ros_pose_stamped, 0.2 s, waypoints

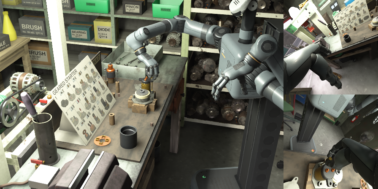R 481 -152 963, -3 4 -100, -67 75 4, 9, tips 17 34 124, 25 60 125, 6 60 125, -13 40 67. L 248 423 1176, 0 1 -100, -100 0 0, 96, tips 17 13 122, 29 -106 123, 6 -107 125, -18 -107 121. Base. Camera 677 1584 1848, -7 -87 -49, -100 8 -1
right_pose: {position: {x: 0.4812, y: -0.1522, z: 0.9634}, orientation: {x: 0.356, y: -0.934, z: -0.022, w: 0.006}}
right_gripper: {position: 0.0091}
right_thumb: {thumb_x: 0.0167, thumb_y: 0.0341, thumb_z: 0.1239}
right_index: {index_x: 0.0246, index_y: 0.0595, index_z: 0.1249}
right_middle: {middle_x: 0.0056, middle_y: 0.0599, middle_z: 0.1248}
right_ring: {ring_x: -0.0131, ring_y: 0.0402, ring_z: 0.0667}
left_pose: {position: {x: 0.2481, y: 0.4228, z: 1.1755}, orientation: {x: -0.707, y: 0.707, z: 0.004, w: 0.001}}
left_gripper: {position: 0.0960}
left_thumb: {thumb_x: 0.0169, thumb_y: 0.0127, thumb_z: 0.1220}
left_index: {index_x: 0.0291, index_y: -0.1060, index_z: 0.1235}
left_middle: {middle_x: 0.0056, middle_y: -0.1069, middle_z: 0.1246}
left_ring: {ring_x: -0.0180, ring_y: -0.1070, ring_z: 0.1210}
base: {forward: 0.0000, left: 0.0000, turn_left: 0.000}

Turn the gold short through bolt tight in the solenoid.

right_pose: {position: {x: 0.4797, y: -0.1520, z: 0.9643}, orientation: {x: 0.153, y: -0.988, z: -0.022, w: 0.002}}
right_gripper: {position: 0.0000}
right_thumb: {thumb_x: 0.0185, thumb_y: 0.0462, thumb_z: 0.1191}
right_index: {index_x: 0.0236, index_y: 0.0509, index_z: 0.1222}
right_middle: {middle_x: 0.0056, middle_y: 0.0534, middle_z: 0.1219}
right_ring: {ring_x: -0.0131, ring_y: 0.0402, ring_z: 0.0637}
left_pose: {position: {x: 0.2489, y: 0.4218, z: 1.1752}, orientation: {x: -0.707, y: 0.707, z: 0.000, w: 0.000}}
